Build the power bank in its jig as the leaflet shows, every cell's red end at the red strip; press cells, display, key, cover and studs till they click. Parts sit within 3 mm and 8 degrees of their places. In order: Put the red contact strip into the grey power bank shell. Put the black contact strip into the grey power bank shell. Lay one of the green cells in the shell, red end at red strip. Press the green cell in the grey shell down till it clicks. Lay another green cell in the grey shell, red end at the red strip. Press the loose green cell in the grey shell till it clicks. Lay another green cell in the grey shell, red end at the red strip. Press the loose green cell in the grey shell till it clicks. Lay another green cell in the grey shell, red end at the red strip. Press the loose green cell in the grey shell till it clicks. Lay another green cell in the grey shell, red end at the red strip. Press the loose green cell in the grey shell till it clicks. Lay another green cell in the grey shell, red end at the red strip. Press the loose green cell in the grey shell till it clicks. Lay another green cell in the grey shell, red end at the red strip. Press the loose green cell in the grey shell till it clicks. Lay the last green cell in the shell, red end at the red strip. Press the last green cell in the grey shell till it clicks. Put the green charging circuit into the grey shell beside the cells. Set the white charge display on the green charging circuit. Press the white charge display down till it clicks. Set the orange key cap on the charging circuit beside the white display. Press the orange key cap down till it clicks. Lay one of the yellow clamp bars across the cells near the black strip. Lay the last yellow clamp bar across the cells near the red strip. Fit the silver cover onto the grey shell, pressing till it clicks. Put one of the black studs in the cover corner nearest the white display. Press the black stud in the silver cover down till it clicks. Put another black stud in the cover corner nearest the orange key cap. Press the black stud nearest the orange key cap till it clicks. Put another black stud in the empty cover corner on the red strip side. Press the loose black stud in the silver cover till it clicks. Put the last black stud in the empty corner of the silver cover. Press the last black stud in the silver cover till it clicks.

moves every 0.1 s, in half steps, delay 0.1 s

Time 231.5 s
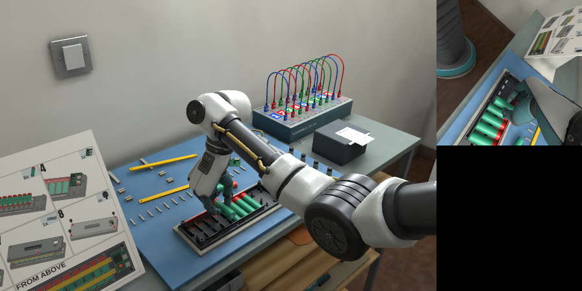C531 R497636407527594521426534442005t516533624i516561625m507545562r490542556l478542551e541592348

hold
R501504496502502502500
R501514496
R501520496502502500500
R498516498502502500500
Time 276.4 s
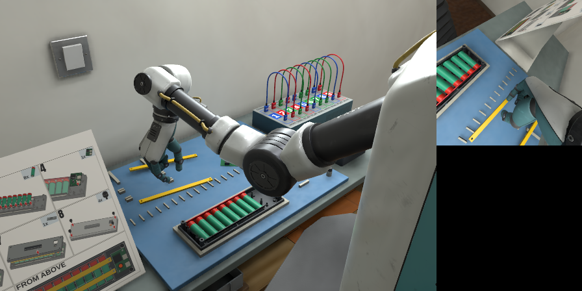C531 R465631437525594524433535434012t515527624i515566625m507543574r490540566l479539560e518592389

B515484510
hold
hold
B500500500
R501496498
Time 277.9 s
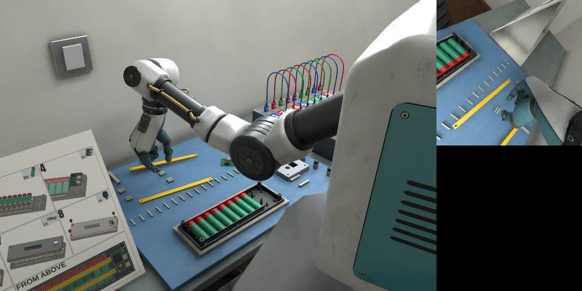C531 R460631442525594524435535433012t515527624i515566625m507543574r490540566l479539560e516592395

hold
hold
Rt500499501i499501501
Rt500491502i499511502
Rt500477502i499525501
Rt500467499i500533498
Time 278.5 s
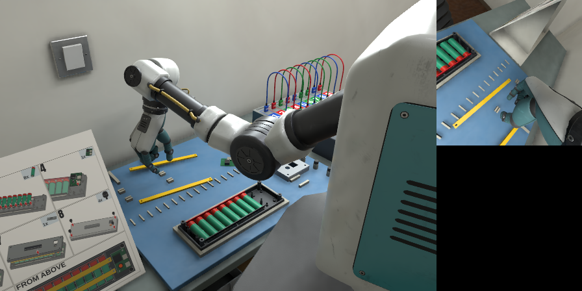C531 R460631443525594524435535433029t515517626i514579627m507543574r490540566l479539560e516592395

Rt500471497i501526497
Ri501514497
hold
hold
hold
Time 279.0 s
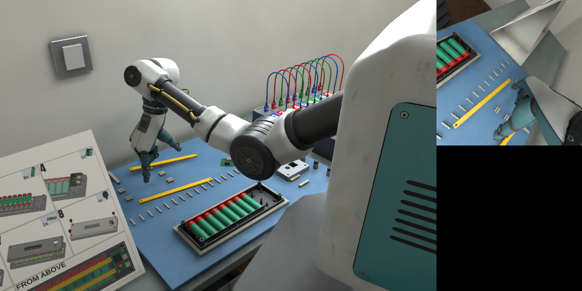C531 R460631443525594524435535433071t515489623i515606624m507543574r490540566l479539560e516592395

R513500504499508504500t500514501i500489502
R527502513498516506500t500515501
R545504522497524510500t500513498i500487499
R554504527496528511500t500508493i500489492
R559506531496532511500t501511486i500488486
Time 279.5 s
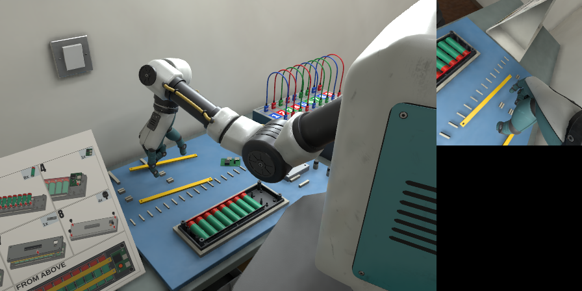C531 R468632447522596519424530442044t515506622i515588623m507543574r490540566l479539560e526596399

R558506530496532513500t501510485i501489485
R558508529496532513500t501510489i501490490
R558508529496532513500t500508497i501493498m500500499r500500499l500500499
R558506529496532513500t500501499i500499499m500500501r500499500l500501500
R558506529496530511500t500505498i501494498m499500500r500500499
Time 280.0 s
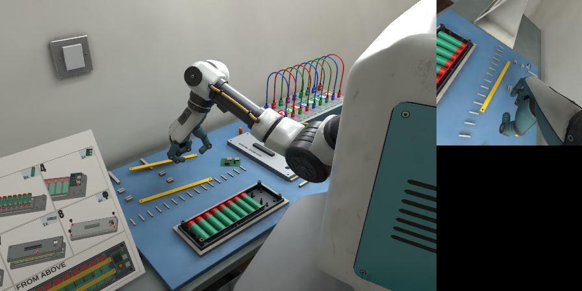C531 R483635455515598510407517467024t516520607i516574608m506543574r490540566l479539559e549601406

R560506529496530511500t500500499i500500499m500500501r500500501l500500501
R558508529496532513500
R558506530496532513500
R558506529496532513500
R558506529496532513500
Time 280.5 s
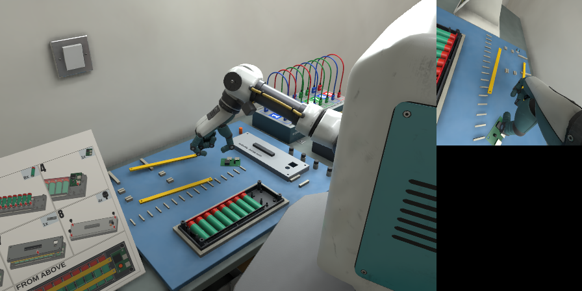C531 R497637463506600503400506493023t516520607i516573608m507543574r490540567l479539560e574596412

R556508528496530511500
R545506522497524510500
R533504514498518508500
R517500507
R506498502
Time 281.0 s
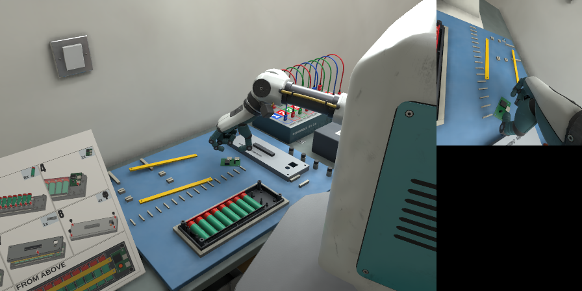C531 R506639467500600500400500509023t516520607i516573608m507543575r490540567l479539560e590588415

hold
hold
hold
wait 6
R497498497
hold
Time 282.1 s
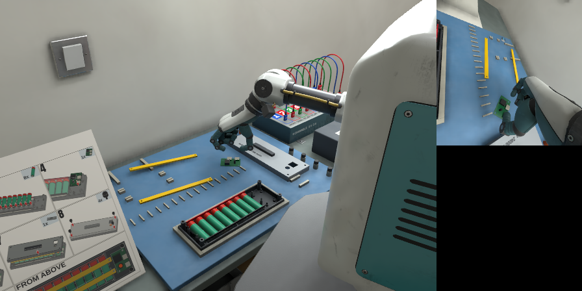C531 R505639467500600500400500509023t516520607i516573608m507543575r490540567l479539560e590588415

hold
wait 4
R496508499500502500500
R494520500
R494526500
R496524499
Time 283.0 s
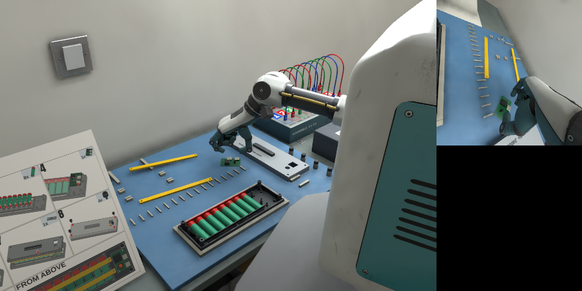C531 R505642467500600500400500509023t516520607i516573608m507543575r490540567l479539560e587591413

R499526497
R499526497
R501520498
R501512498t501505500i501495500
hold
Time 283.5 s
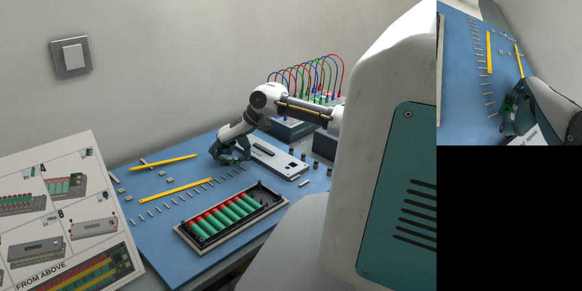C531 R504648468500600500400500509023t516520607i516573608m507543575r490540567l479539560e585594411

Ri501495500
Rt500502500i500495500
Rt500502500i500497500
Rt500499499i500499499m500500499r500500499l500500499
Rt500502498i500497498m500500497r500500497l500500497
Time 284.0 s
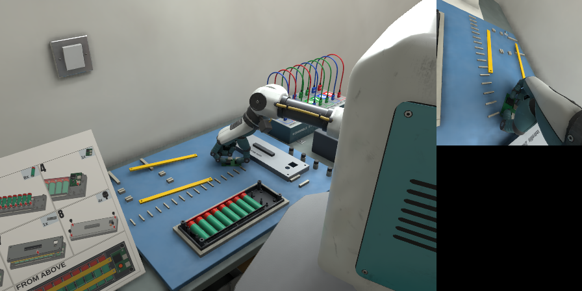C531 R504649467500600500400500509015t517525607i517567608m507543574r490540567l479539560e585595411

Rl501500497
Rt501505499i501495499m500500497r500500497l501501497
Rm500500497r500500497l501501497
Rt500504499m500500497r500500497
Rm500500497r500500497l500500498
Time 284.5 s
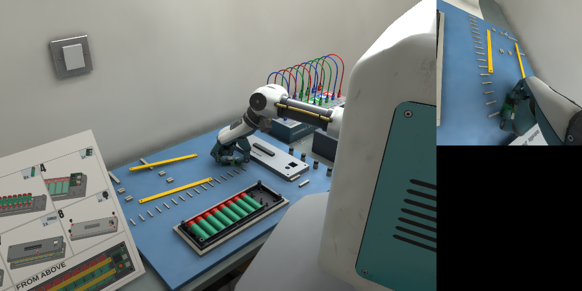C531 R504649468500600500400500509015t517525607i518567608m507543570r490540562l479540555e585594411

Rm500500497r500500497l500500498
R499498497
R499494497m500500497r500501498l500501498
R499488497
R499476497
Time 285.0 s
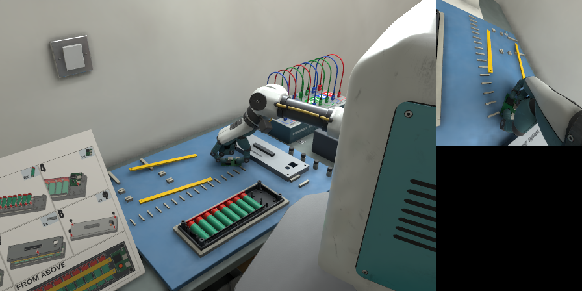C531 R504648467500600500400500509015t517525607i518567608m507543565r490540558l479541552e585594411

R501464498m500501498r499501499l500501499
R500456492500506500500
R503454478500516500500
R505458458500530500500m500501499r500501499
R509464438500544500500
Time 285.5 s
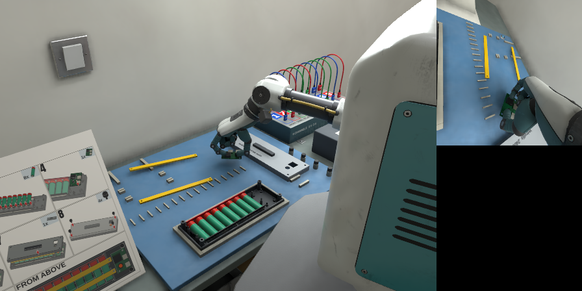C531 R505639464500600500402500520015t517525607i518567608m507545563r490542557l478542551e593589412

R509472423500554500500
R508480413499560502500
R506492412497562501500
R508502414500562500500
R509512425500556500500
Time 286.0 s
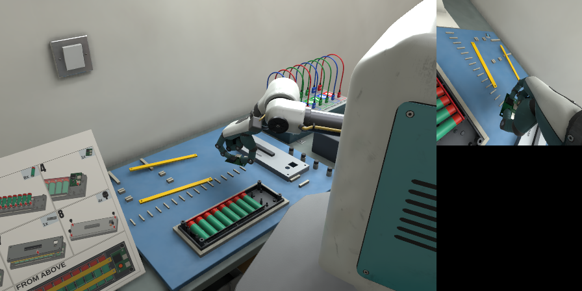C531 R508635446499600500419500559016t517525607i518567608m507545562r490542556l478542551e599600396

R506522441500544500500
R503524463499528497500
R499516483499514497500
hold
hold
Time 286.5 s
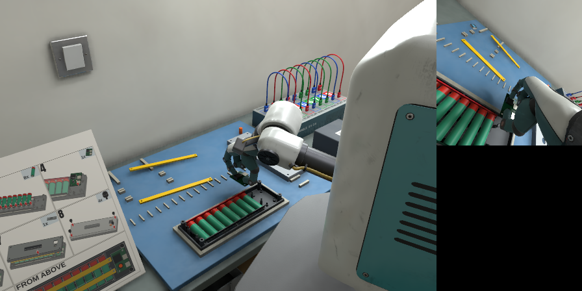C531 R509640436500600500439500579016t517525607i518567608m507545562r490542556l478542551e591611377

R498498499
hold
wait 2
R496498499
hold
hold
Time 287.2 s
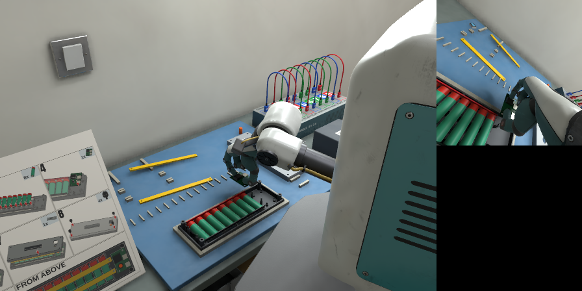C531 R509640436500600500439500579016t517525607i518567608m507545562r490542556l478542551e591611377

R498498499
hold
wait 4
R512496487501502503500
R529496473503504503500
R542498465
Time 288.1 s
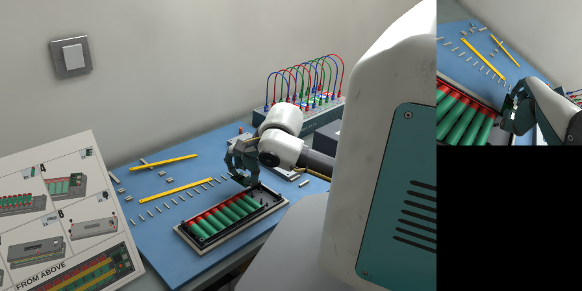C531 R511640434499600501440499580016t517525607i518567608m507545562r490542556l478542551e595610376

R547498462
R541500469
R530504476i501494497r500501499
R520512483
R512516487
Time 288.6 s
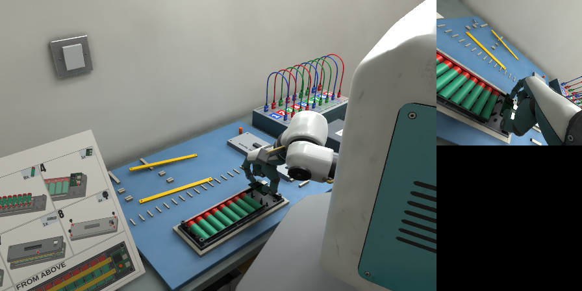C531 R521641427498600501440498580016t517525607i518567608m507545562r490543556l478542551e608604373

R507520492
R499520496
R498516499
R497508501
hold
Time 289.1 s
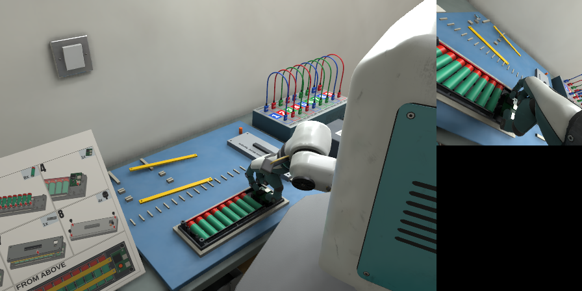C531 R522645427498600501440498580016t517525607i518567608m507545562r490543556l478542551e609604370

R496500501
R494500498
R495500496500502500500
R497498495
R499498496
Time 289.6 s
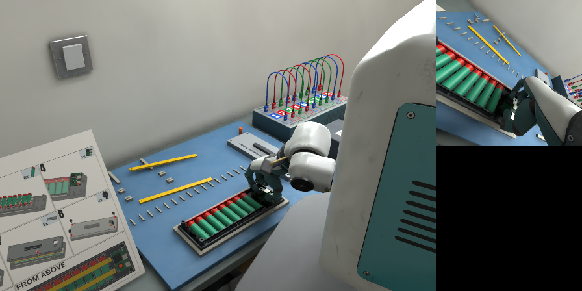C531 R522645426498600501441498580016t517526607i518567608m507545562r490543556l478542551e608605369

R501500498
R498502499
R498504499
R498504499
hold
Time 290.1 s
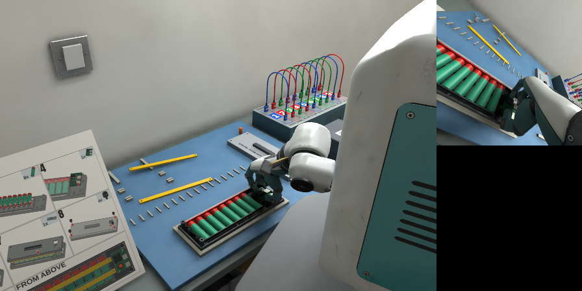C531 R522646426498600501441498580016t517526607i518567608m507545562r490543556l478542551e608605369

hold
hold
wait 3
Rt500501500i501497499
Rt500500499i500499500
Rt500498500i500502500
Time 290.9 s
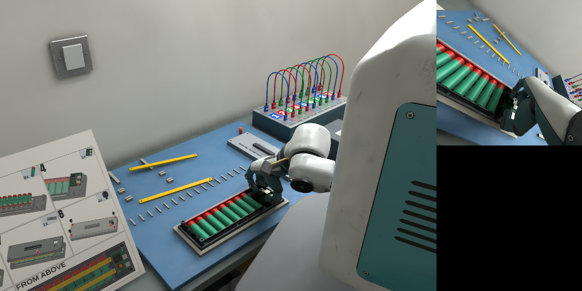C531 R522646427498600501441498581016t517525606i518568608m507545562r490543556l478542551e608605369

Rt499496501i499504500
Rt499496500
Rt500498500m500499504r500499504l501498502
Rm500498507l500499503
Rm500499508r500498507l500498506
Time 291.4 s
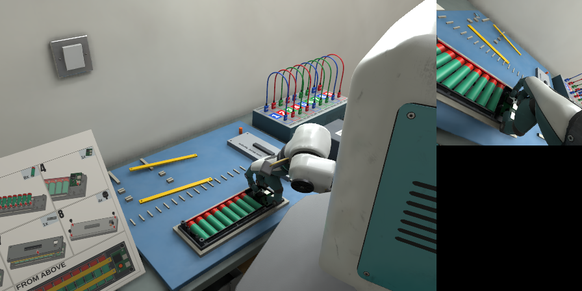C531 R522646426498600501441498581021t517522607i517571608m507544566r490542559l478541553e608605368

Rm500500506l500499504
Rm500500505r500500503
Rr500500502l501500502
Rr500500502
Rl500500502
Rr500500502
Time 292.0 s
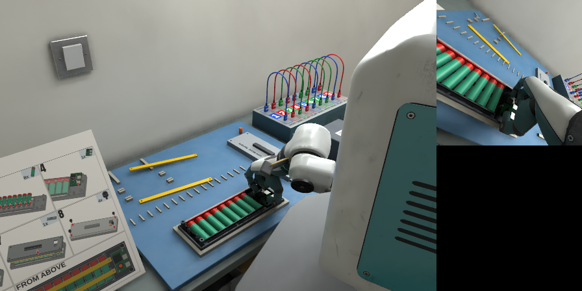C531 R522646426498600501441498580021t517522607i517571608m507543574r490541565l478539559e608605369

R496488499l500500501
R496478499
R496468499
R492464500500498500500t500503500i500499500
R470468503500492500500t500508498i501492497m500500499r500500499l501500499
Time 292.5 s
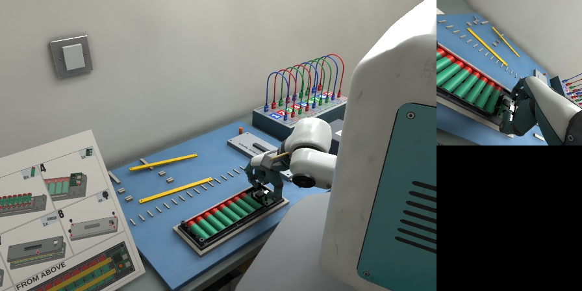C531 R522641426498600501440498580020t517522607i517571608m507543574r490541566l478539560e609603372

R441478507500484500500t500504500i500497500m500500501l501500500
R409486511499476497500t501510497i502490496m500500499r500500498l500500499
R386490515501470498500t500499501i499502501m500500501r500500501l500500501
R374490515500468500500i499503501r500500501
R374492515500466500500t500495501i499505502
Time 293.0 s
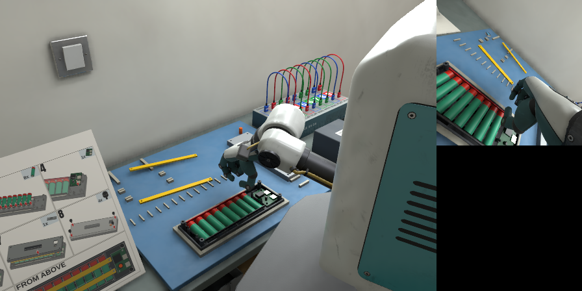C531 R500638429498600501426498567012t517528606i517567607m507543574r490541566l479539560e582616371

R376492516500468500500
R378492516500468500500
R378492516500468500500
R378494515500466500500
R378496515502466501500
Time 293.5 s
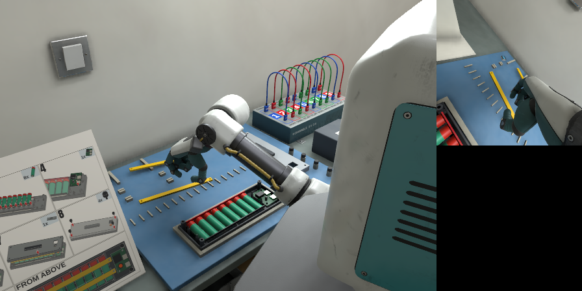C531 R470637433499600500410500543015t517526606i517568608m507543574r490541566l479539560e548615375

R378496515502468501500
R378498515502468501500
R380498515500468500500
R385500514502468501500
R389502514502470501500
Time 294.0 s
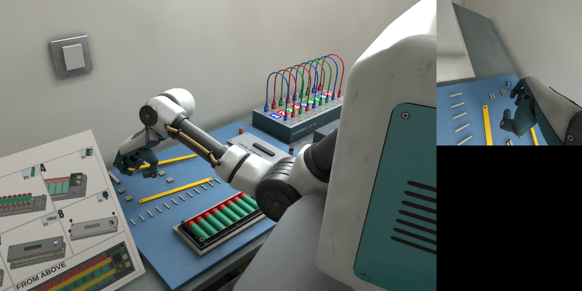C531 R440637437500600500401500516015t517526606i517568608m507543574r490541566l479539560e522602383

R407504511502476501500
R432504508500482500500
R463502503
R487498500
R501498498501500503500
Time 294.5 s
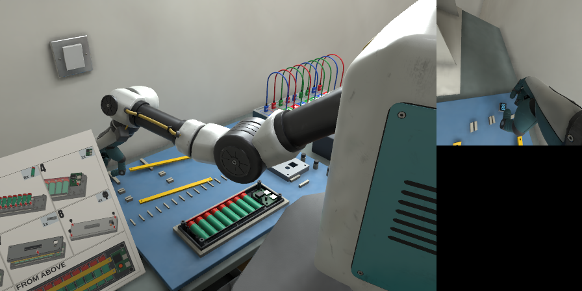C531 R425638439500600500400500503015t517526606i517568608m507543574r490541566l479539560e508589389

hold
hold
hold
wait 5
R503494497
hold
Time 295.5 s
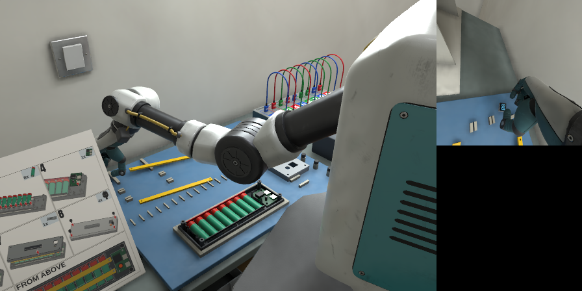C531 R425638439500600500400500503015t517526606i517568608m507543574r490541566l479539560e509589389

R503496497
hold
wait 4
R501498498515486500500
R498500499529474503500
R496502499536466505500
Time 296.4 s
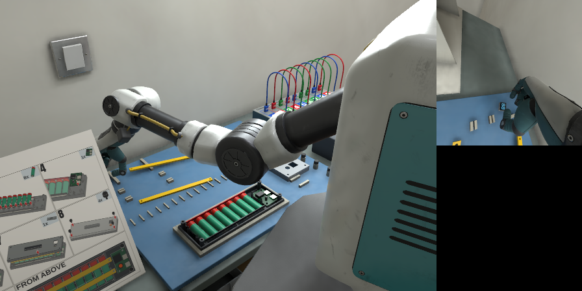C531 R425639440499600506400500497015t517526606i517568608m507543574r490541566l479539560e509590388

R496500499538466506500
R498502499538466506500
R498502499536468507500
R500508500524478503500
R500512500
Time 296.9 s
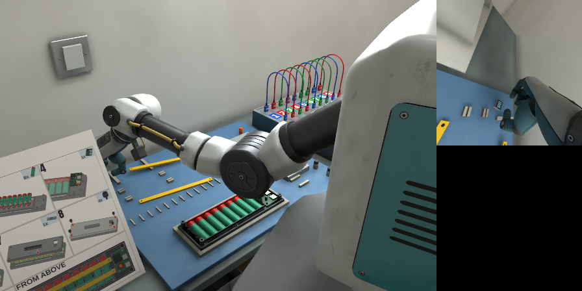C531 R424640441489593534405500469015t517526606i517568608m507543574r490541566l479539560e512595384

R501518498
R501522498
R501524498
R501526498
R501518496
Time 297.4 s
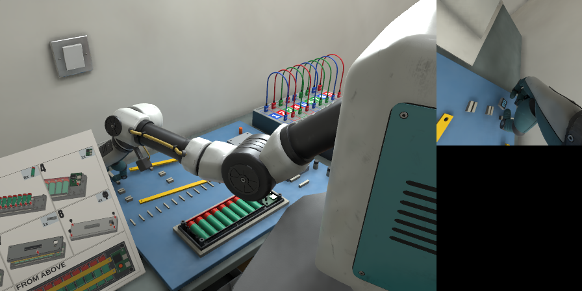C531 R424646442488593536405501467015t517526606i517568608m507543574r490541566l479539560e512594384

R501512496t500505500i500495500
hold
R501500498i500495500
Ri500495500
Rt500497500i500499500
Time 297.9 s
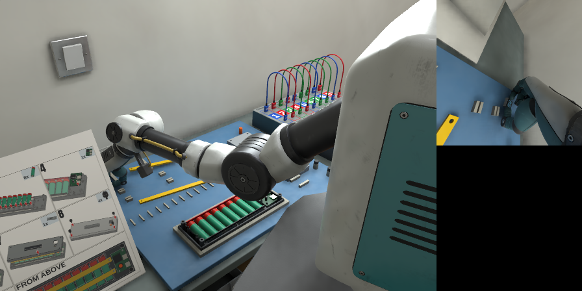C531 R424648442488593535405500468008t517530606i518562608m507543574r490541566l479539560e512594384

Rt500499499i500498498m500500499r500500499l500500499
Rt501503498i501496497m500500497r500500497l500500497
Rl501500497
Rt500505499i501495499m500500497r500500497
Ri501494498m500500497r500500497l501501498
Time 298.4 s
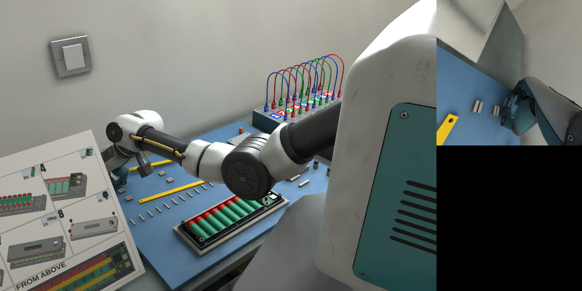C531 R424648442488593536405500468008t518530606i518562607m507543571r490541563l479539557e512594384

Rm500500497r500500497l500500498
Rm500500497r500500497l500500498
Rm500500497r500500497l500500498
hold
R501494496m500500497r500501497l500501498
R504490495
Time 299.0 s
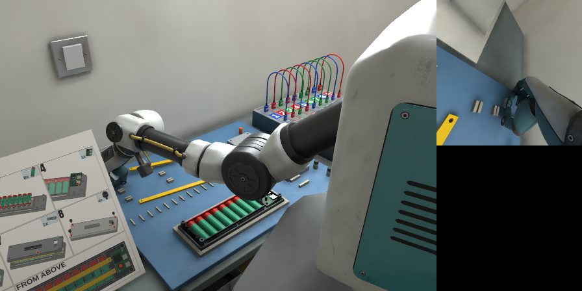C531 R424648442488593535405500468007t518530607i518562608m507543566r490541558l479540553e512594384

R509486492
R521488488m500501498r499501499l500501499
R531490482
R535494482
R535496482
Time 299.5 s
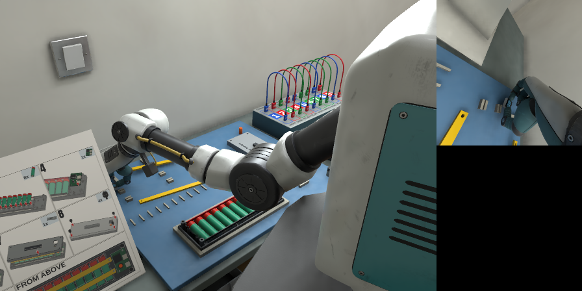C531 R429646439488593536405500468008t517530607i518562608m507544563r490542556l478542552e517600381

R531498482t500503498i501495498m500501500r500501499l500500499
R523502486t501502498i501496498r500501500
R513506492t500500499i500497499m500500502r500500501l501500501
R508510496i500498499m500499501r500500501l500500501
Rt499500500i500499500m500500499r500500499
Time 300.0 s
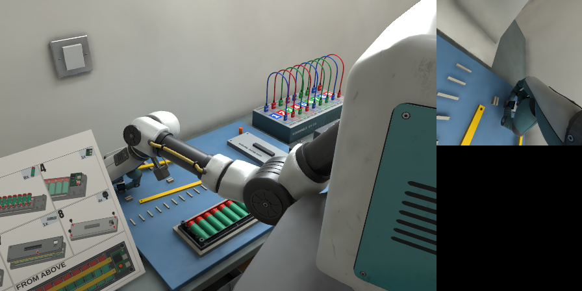C531 R434648437488593535405500468008t517530606i518562608m507545564r490542557l478542552e521604378

R501500498t500498500i500502500m500500499r500500499
Rt500496501i500505500
Rt500496500
Ri500504500m500499504r500499502l500500501
Ri499502500m500498507r500498506l501498505
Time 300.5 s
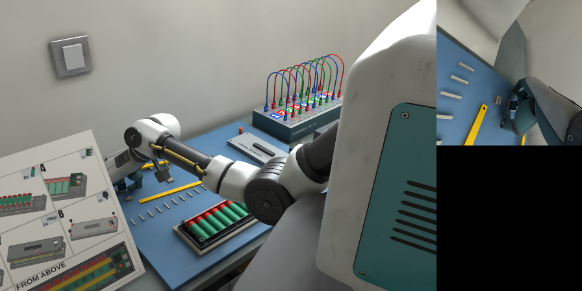C531 R434648437488593535405500468015t517526607i518567608m507544564r490542557l477542552e521604378

Rm500499507l501499503
Rm500500503
Rm500500503r500500502l500500502
Rm499500504r500500502
Rr500500502
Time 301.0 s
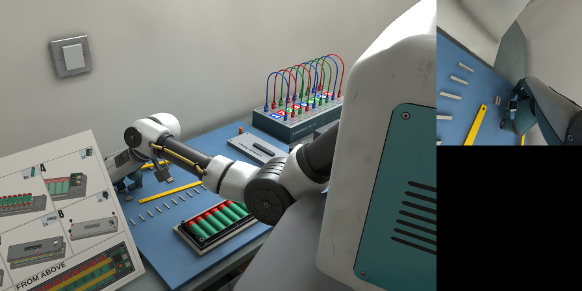C531 R434648437488593536405500468015t517526606i517568608m506543571r490540563l478540557e521604378

Rm499501504l501500501
Rm500501503r500500501
Rl501499501
hold
Rr500500501l500499501
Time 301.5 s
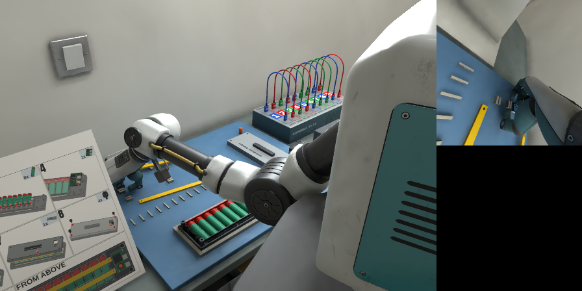C531 R434648437488593535405500468015t517526606i517568608m506543574r490540565l479539558e521604378

Rl500500501
Rr500500501
R497494501
R496494505
R493490508
R493488508
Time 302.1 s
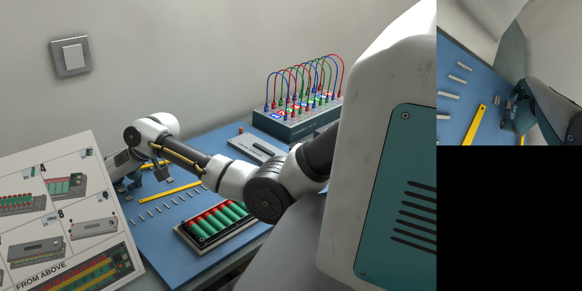C531 R433648438488593536405501468015t517526606i517568608m506544574r490540566l479539559e520603379

R491478508
R492470506
R493462502
R494460500
R497470497
